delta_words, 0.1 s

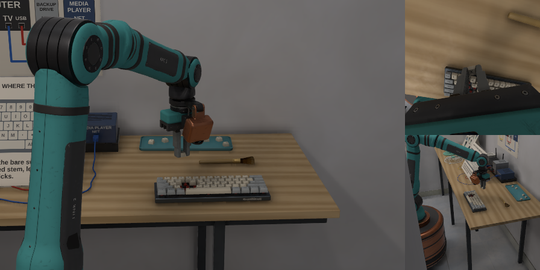R -47 640 1718, 0 100 0, 86 0 51, 17. Base. Camera 1486, 0 33 95, 100 -1 0

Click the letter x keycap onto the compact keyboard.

R right 8 down 10 near 83 tipnear 1 cw 19 close 5 B500500500
